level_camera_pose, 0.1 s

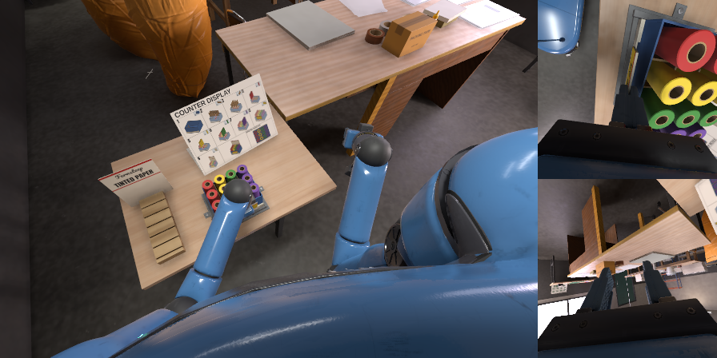R 281 565 505, 16 60 79, -98 0 20, 47. L -94 774 330, -5 98 19, -48 -19 85, 2. Base. Camera 1755, 0 86 51, 100 0 0
R570641376516560579402500520047 L476694332495598519452481585002 B500500500

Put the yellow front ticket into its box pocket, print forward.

L475696334495598519452481585000
